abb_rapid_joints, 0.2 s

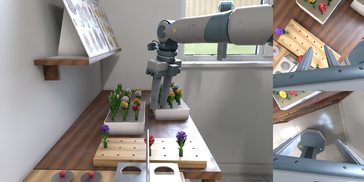R joints 107 28 -82 128 -69 93 -78, 412 -77 301, 0 0 -100, 0 -100 0, 128. L joints 110 83 -110 109 91 -78 8, 519 534 170, 18 -6 -98, -29 -96 1, 41. Torso joints 660. Base. Camera 201 1231 401, 49 -84 -23, -86 -50 -1
T_ROB_R: MoveAbsJ [106.9,28.3,-82.5,128.4,-69.1,92.7,-78.4], vmax, fine, tool0;
T_ROB_R: g_MoveTo 128.0;
T_ROB_L: MoveAbsJ [109.8,83.3,-110.1,108.8,90.6,-77.8,8.3], vmax, fine, tool0;
T_ROB_L: g_MoveTo 40.9;
Set_torso [659.6];
Set_base [0.0,0.0,0.0];

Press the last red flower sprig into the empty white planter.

T_ROB_L: MoveAbsJ [108.6,87.8,-108.7,102.4,91.1,-77.9,-2.7], vmax, fine, tool0;
